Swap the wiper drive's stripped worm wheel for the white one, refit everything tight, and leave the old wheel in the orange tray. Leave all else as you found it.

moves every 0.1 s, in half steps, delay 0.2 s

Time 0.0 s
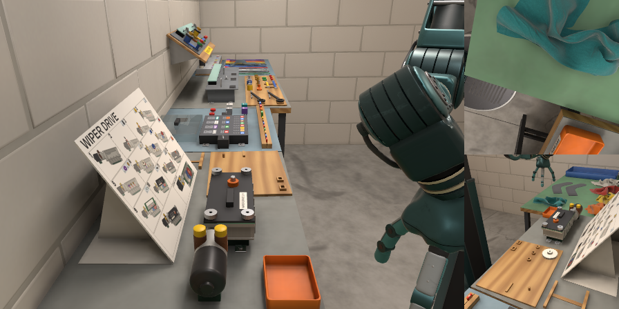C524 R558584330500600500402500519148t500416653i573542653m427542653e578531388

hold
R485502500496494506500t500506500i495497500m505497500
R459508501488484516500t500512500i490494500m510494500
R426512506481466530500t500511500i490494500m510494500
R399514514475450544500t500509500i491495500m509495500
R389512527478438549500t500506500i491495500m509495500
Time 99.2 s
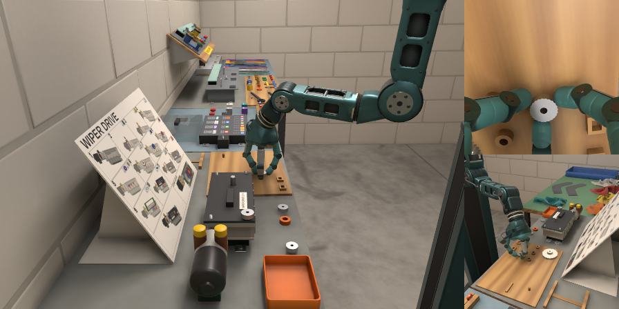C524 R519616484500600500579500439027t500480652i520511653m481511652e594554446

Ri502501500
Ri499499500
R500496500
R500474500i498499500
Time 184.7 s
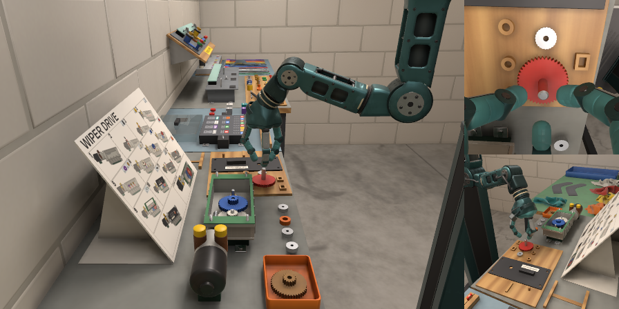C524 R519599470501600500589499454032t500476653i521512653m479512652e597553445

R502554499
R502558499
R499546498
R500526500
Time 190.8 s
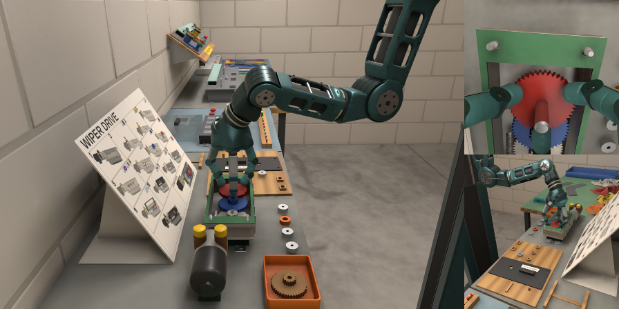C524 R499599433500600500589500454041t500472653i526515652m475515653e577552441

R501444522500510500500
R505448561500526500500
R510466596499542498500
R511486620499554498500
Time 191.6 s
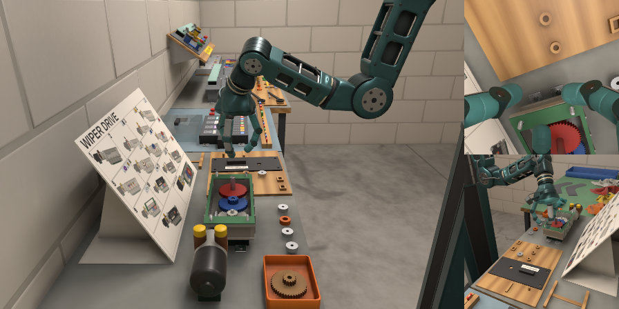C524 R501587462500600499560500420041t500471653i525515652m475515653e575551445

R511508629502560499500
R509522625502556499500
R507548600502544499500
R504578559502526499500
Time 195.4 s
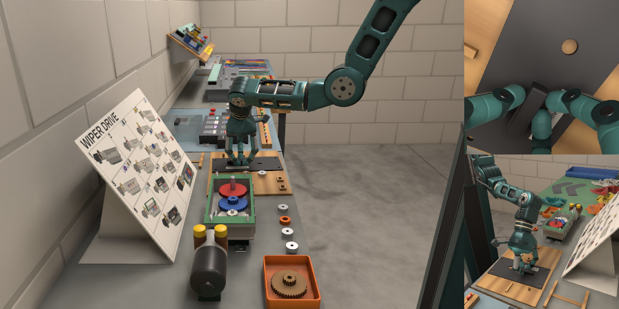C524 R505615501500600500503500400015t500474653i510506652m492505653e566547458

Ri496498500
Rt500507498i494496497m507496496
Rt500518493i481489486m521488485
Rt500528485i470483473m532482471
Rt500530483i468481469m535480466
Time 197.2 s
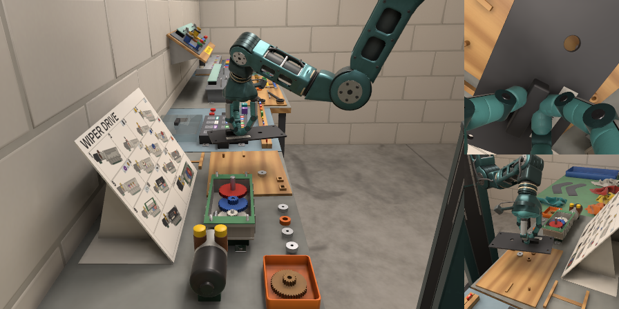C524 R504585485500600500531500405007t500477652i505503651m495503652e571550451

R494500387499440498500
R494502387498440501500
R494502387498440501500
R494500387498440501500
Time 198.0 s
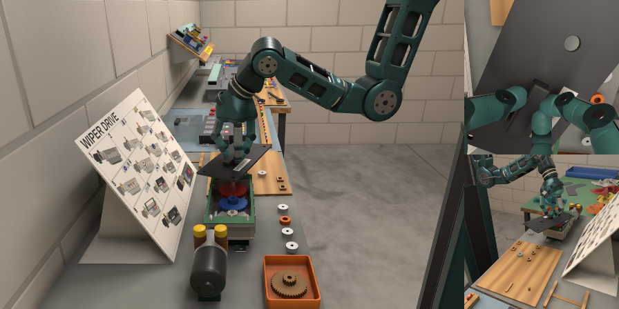C524 R501585439500600501592500461007t500477652i505503651m495503652e578552442

R494506437498468501500
R497504469498482501500
R500500489
hold
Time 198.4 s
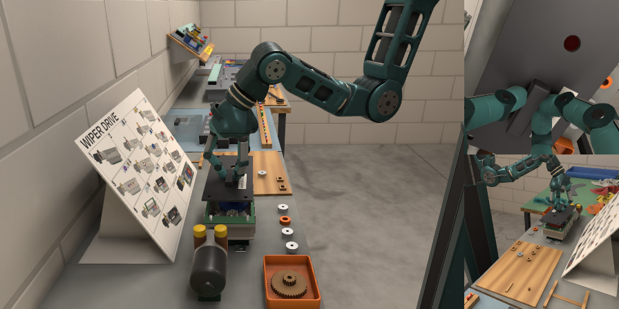C524 R500586420500600501600500495007t500477652i505503651m495503652e576551439

hold
R501506497500502500500
R503512492500504500500
R503518492
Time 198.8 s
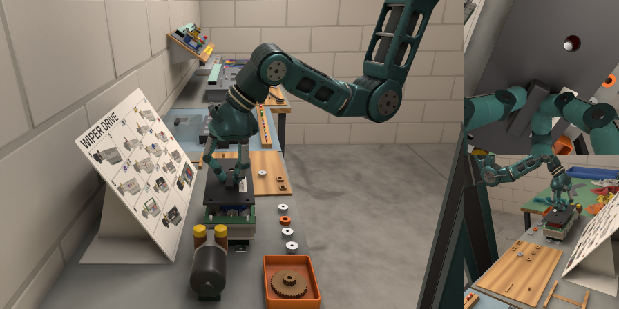C524 R500587418500600500600500498007t500477652i505503651m495503652e576551439

R501518497
R501518502
R501516502
R500516500
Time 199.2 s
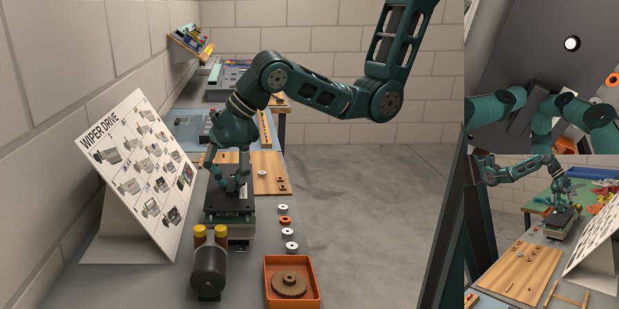C524 R500590417500600500600500496007t500477652i505503651m495503652e577551439

R500516500
R500516500
R500514500
hold
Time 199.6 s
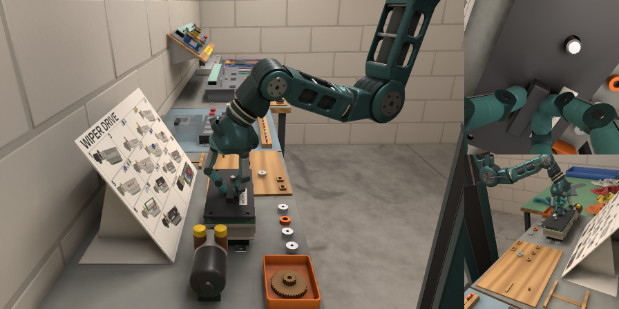C524 R500594417500600500600500496007t500477652i505503651m495503652e578552439

hold
R500500500
hold
Rt500522489i475485479m528484477
Rt500508497i491495494m510494494
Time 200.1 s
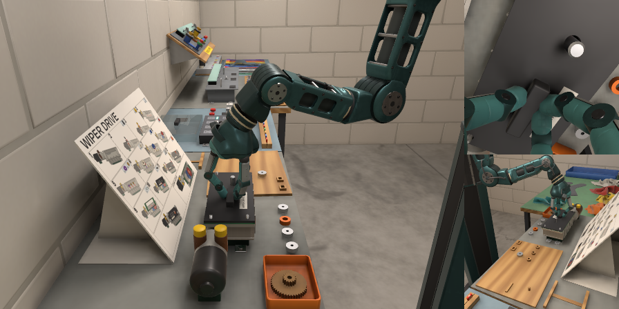C524 R500596417500600500600500496007t500476652i506503651m495503652e578552439

Rt500499500i501500500m499500500
Rt500499500
R500502500t500499500i501501500m499501500
Rt500499499i501501499m498501499
Rt500495500i505503500m494504500
Rt500488499i515509500m482510499
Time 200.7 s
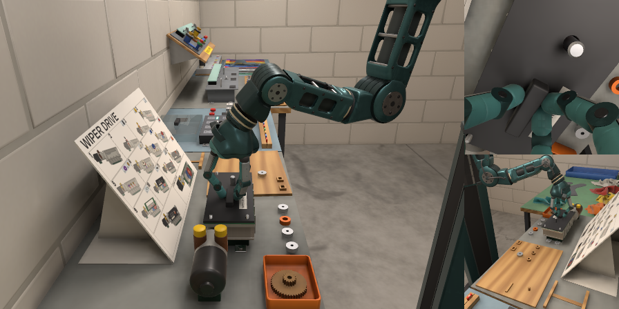C524 R500596417500600500600500496013t500473652i508505652m493504652e578552439

Rt500487500i515509501m478512499
Rt500490500m484509500
R500496500t500499501i507504501m494503501
R506474499t500504501i505503501m501500501
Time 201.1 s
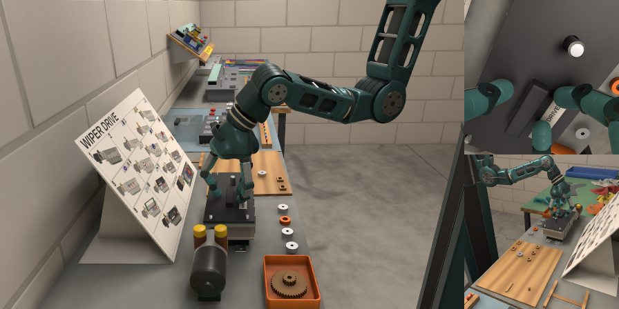C524 R500596417500600500600500496043t500461652i520512652m476514651e578552439

R519454498t500506500i502501500
R562464492500496500500t500506500
R604488487502492499500t500505500
R620518484502490499500t500505500
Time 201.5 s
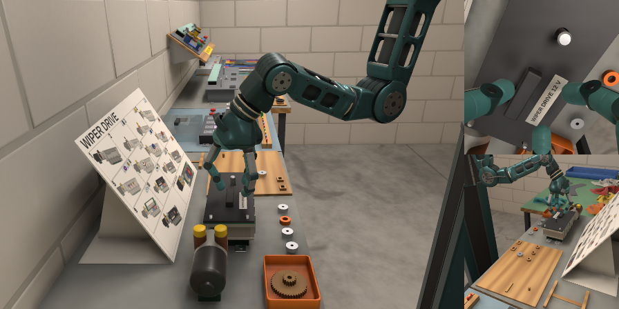C524 R503590417499600500600501496046t500465653i525515652m475515652e579552439

R609544485499492498500t500504500
R568574492
R527592497499498498500
R506582499
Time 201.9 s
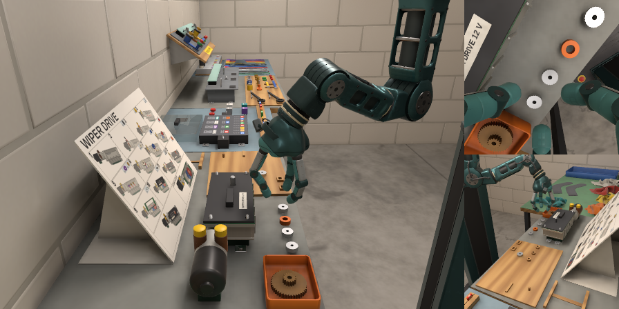C524 R526595413500600500600500503042t500471652i525514652m475515652e597553446

R500556500
R500528500
hold
hold
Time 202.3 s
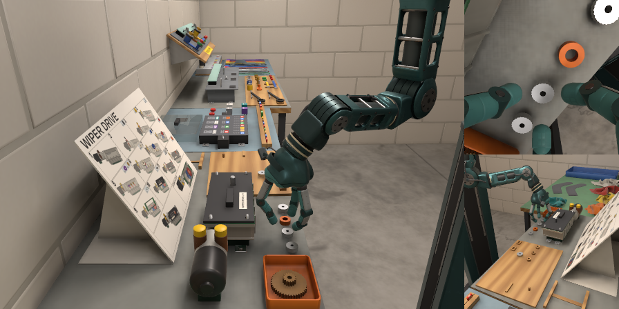C524 R528611413501600500600499503041t500471653i525514652m475515652e601553449

hold
R498516501
R497532499
R497534499
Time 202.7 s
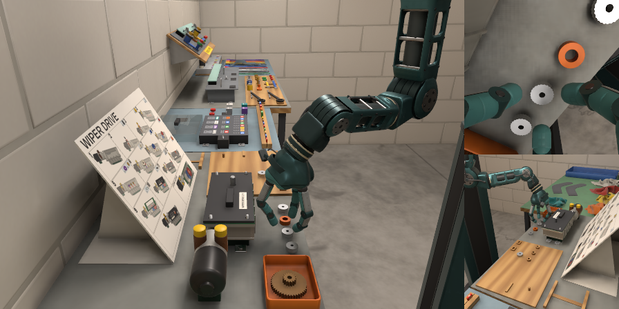C524 R528611413500600500600500503041t500471653i525514652m475515652e601553449

R500526500
R501514502
hold
hold
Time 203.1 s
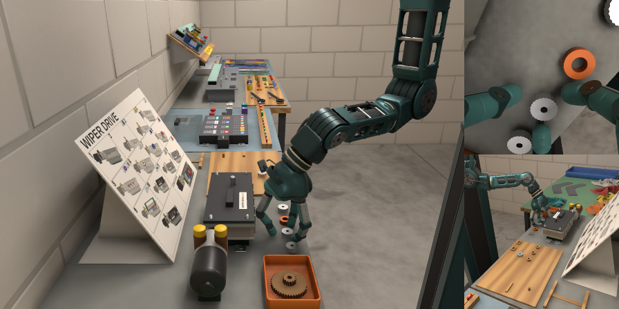C524 R528618413501600500600499503041t500471653i525514652m475515652e601553449

hold
Rt500503500i498499500m502499500
Rt500505500i496498500m504498500
Rt500505500
Rt500505500i496498500m504498500
Rt500505500i496498500m504498500
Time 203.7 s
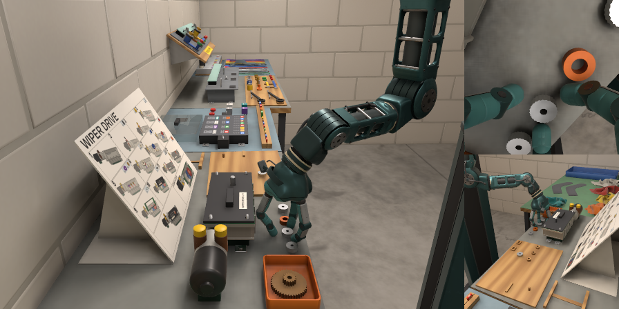C524 R528618413500600500600500503035t500475653i523513652m477513652e601553449

Rt500505500i496498500m504498500
Rt500505500i496498500m504498500
Rt500505500i496498500m504498500
Rt500501500i496498500m502499500
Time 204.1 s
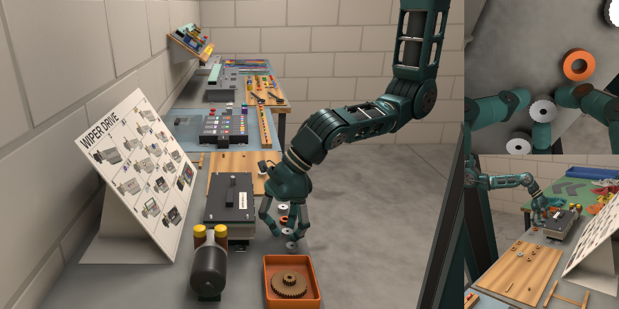C524 R528618413500600500600500503026t500480653i519511652m481511652e601553449

Rt500503498i497498498m504498498
Rt500508496i491495495m510494495
Rt500513494i485492492m516491492
R500496500t500513494i484491492m517490491
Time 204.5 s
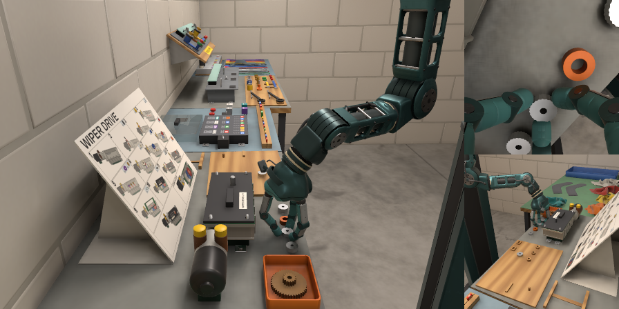C524 R528618413500600500600500503021t500482652i517510652m482510653e601553449

R500476500
R500450500
R499418498
R493396494500498500500
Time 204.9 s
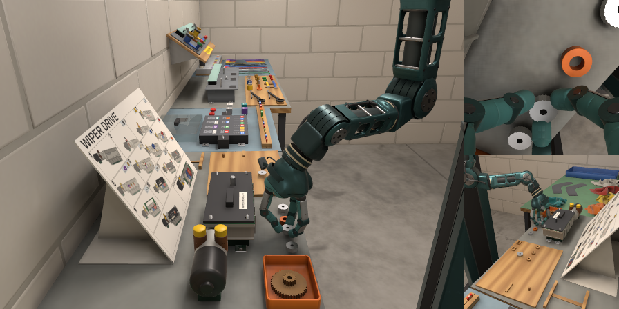C524 R528614413500600500600500503019t500484652i516509652m483510652e601553449

R468402477500490500500
R440424459500480500500
R416458443500472500500
R410486439502470499500
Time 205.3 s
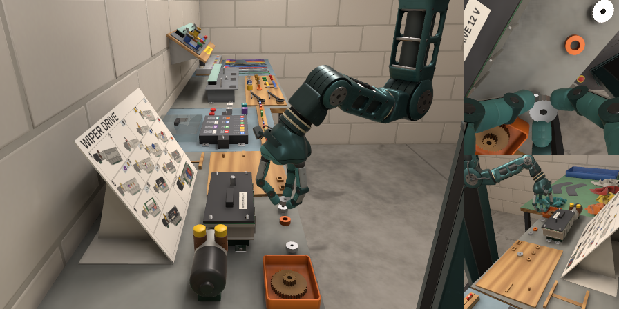C524 R524594410500600500600500508019t500484652i516509652m483510652e597553447

R427502449500476500500
R452506466498484501500
R478504486498492501500
hold
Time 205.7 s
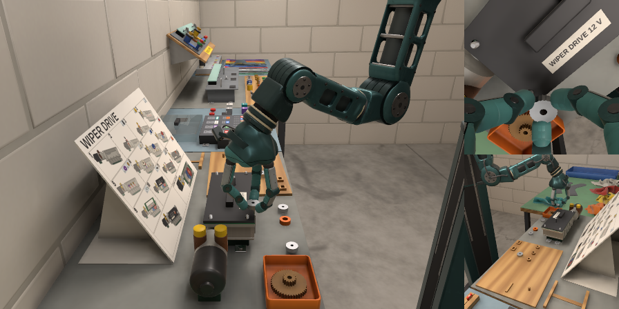C524 R507592399500600500596500527019t500484652i516509652m483510652e580552436

hold
hold
R500508500
R500514500
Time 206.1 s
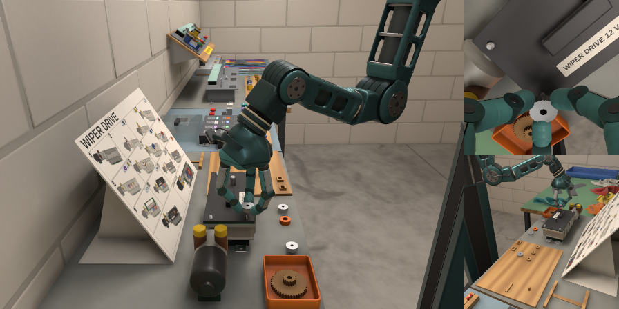C524 R505592398500600500596500529019t500484652i516509652m483510652e577551435

R502512499
R502508499
R501508502
R500506500500506500500
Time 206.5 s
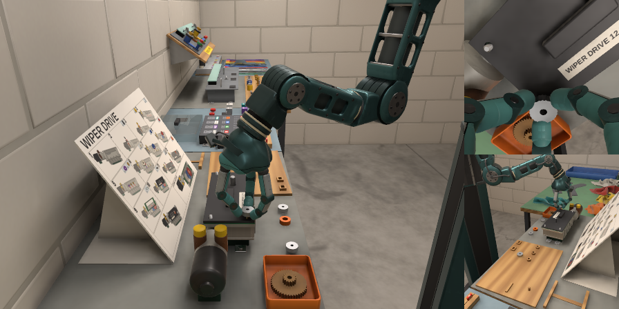C524 R505594398500600500596500529019t500484652i516509652m483510652e578551435

R500504500500542500500
R501504502500580500500
R501504502502598499500i485493492m517490491
R500504500502602499500
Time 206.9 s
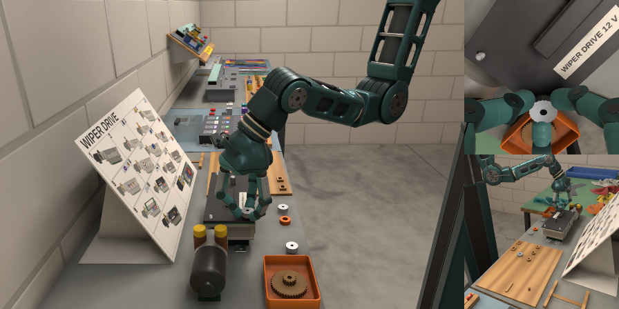C524 R505595398500600499600500500019t500484652i516509652m483510652e577551434

R500504500502602499500
R501504502500602500500
R500504500500604500500
R500502500502596499500t500511495i485493492m516490491
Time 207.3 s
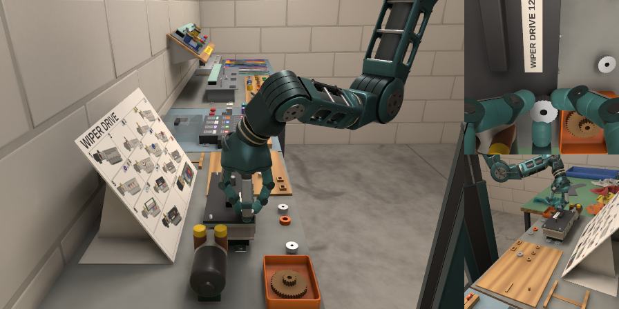C524 R505595398500600499580500440019t500484652i516509652m483510652e572549428

R498498501502562499500i485493492m516490491
R498496501502524499500i485493492m516490491
R498496501i485493492m516490491
Ri485493492m516490491
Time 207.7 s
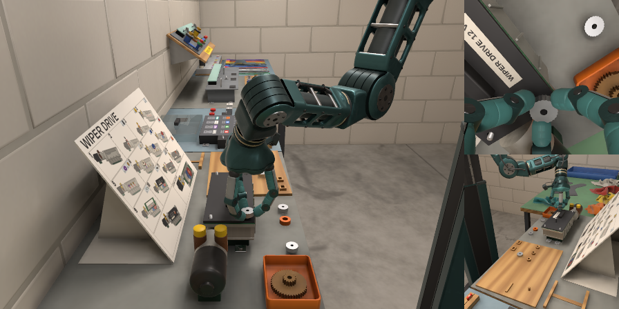C524 R506595398500600499536500407019t500484652i516509652m483510652e565545422

R498496501i485493492m516490491
Ri485493492m517490491
Rt500508496i488495494m513492493
Rt500503499i496498498m504497498
Rt500499500i501500500m499500500
Rt500499500m499501500
Rt500498500i501501500m499501500
Rt500498500m498501500
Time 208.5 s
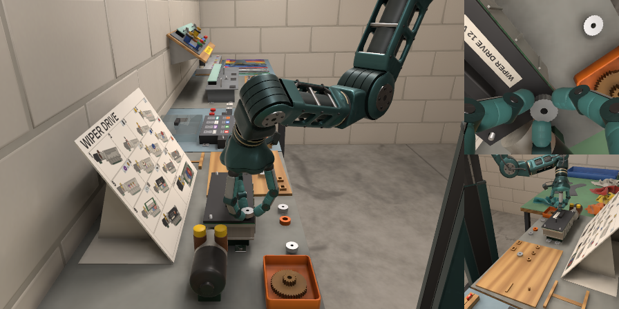C524 R506594398500600500536500407022t500483652i517510652m482510652e564544422

Rt500493500i504502500m495503500
Rt500491500i508505499m494504500
Rt500492500i507504500
Ri503502500
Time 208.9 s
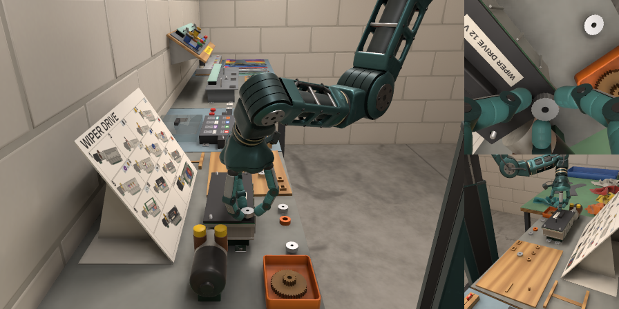C524 R505594399500600500536500407028t500479652i520511653m480512653e564544422

R500500500500492500500
R500498500500456500500
R500498500500418500500
R502498499500400500500
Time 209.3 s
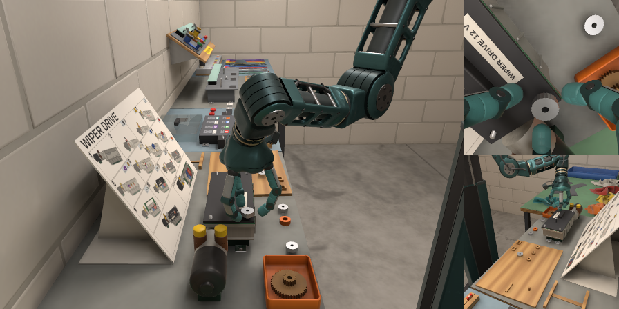C524 R505594398500600500541500409041t500472652i525515652m475514653e566545423

R503498497500396500500
R509502481500396500500
R519506470498396501500
R533506485498398501500
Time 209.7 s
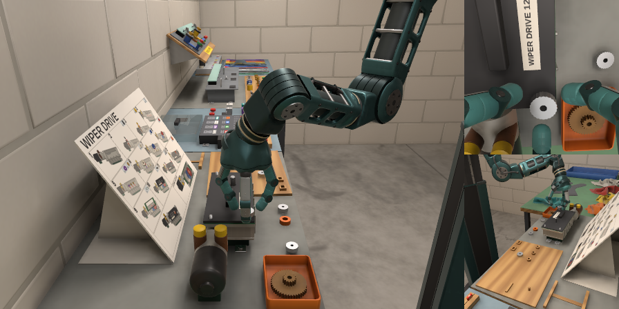C524 R505594398501600500588500452041t500472652i525514652m475514653e572549428

R536502512498414501500
R516500517500484500500
R493500510500556500500
R488502507502592499500
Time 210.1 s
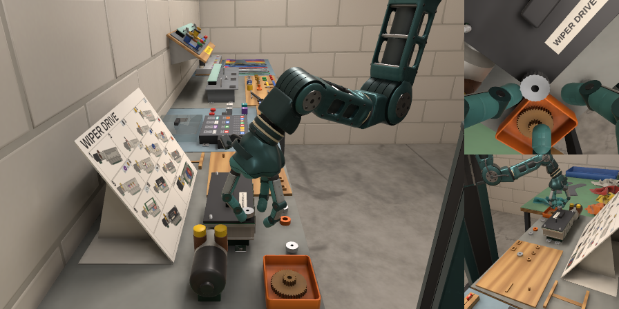C524 R511594395500600500597500524043t500469653i525514652m475514653e581552436

R493502510502602499500t500505499
R504502509502604499500
R513500505502604499500t500507498
R517500495501604497500
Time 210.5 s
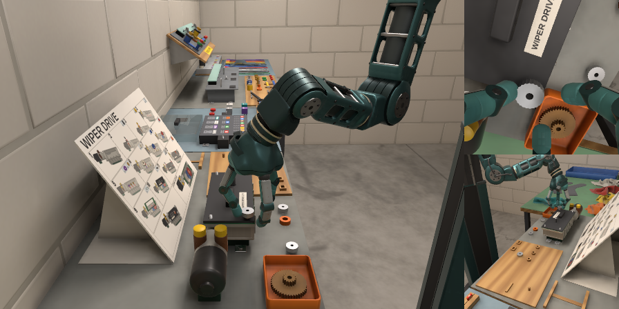C524 R509594395500600499595500470044t500467653i525514652m475514653e577550431

R518500486502590499500t500509497
R510500507502520499500
R498498531502446499500t500508498
R476498524502410499500
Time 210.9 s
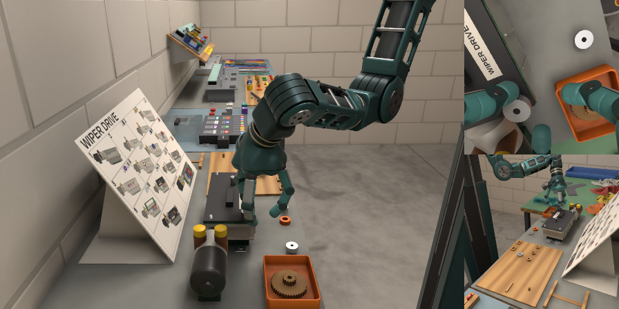C524 R512595396500600499553499415043t500469653i525514652m475514653e570547424

R460498503501402502500t500500501
R474500476501402502500t500497501
R505500461500402500500t500496501
R529500481500402500500
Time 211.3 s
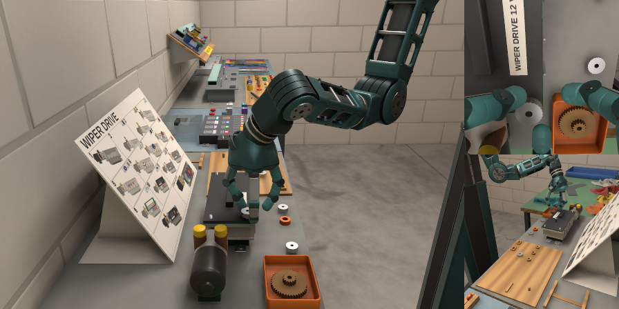C524 R508594399500600500589499455038t500475651i525514652m475514653e574550430

R535500511499416503500
R517500519498484501500t500499500
R493500510500556500500
R486502508502592499500
